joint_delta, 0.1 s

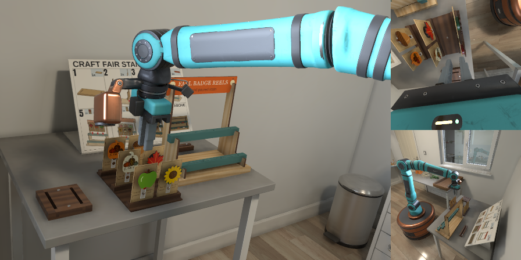R joints -43 4 99 -2 73 -68, 540 433 167, 7 2 -100, -93 -37 -7, 18. Camera -310 552 518, 91 -25 -33, -22 -97 13

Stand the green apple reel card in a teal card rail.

R475505538500458526500
